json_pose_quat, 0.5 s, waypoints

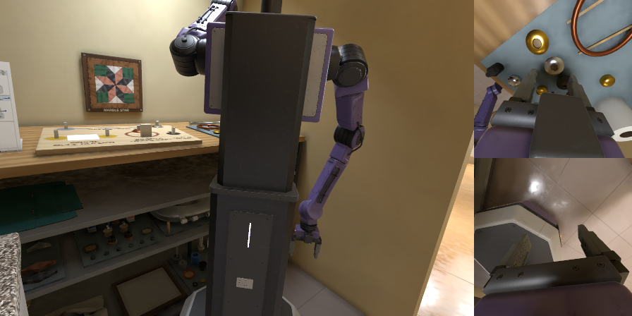R 200 -240 421, 0 0 -100, 0 -100 0, 94. L 538 168 938, 0 0 -100, 100 8 0, 64. Base. Camera -750 -1 1082, 96 8 -27, 10 -99 7
{"right": {"position": [0.200, -0.240, 0.421], "rotation": [0.000, -1.000, 0.000, 0.000], "gripper": 0.094}, "left": {"position": [0.538, 0.168, 0.938], "rotation": [0.003, -0.678, -0.735, 0.000], "gripper": 0.064}, "base": [0.000, 0.000, 0.000]}

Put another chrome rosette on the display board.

{"left": {"position": [0.541, 0.167, 0.877], "rotation": [0.001, -0.675, -0.738, 0.000]}}
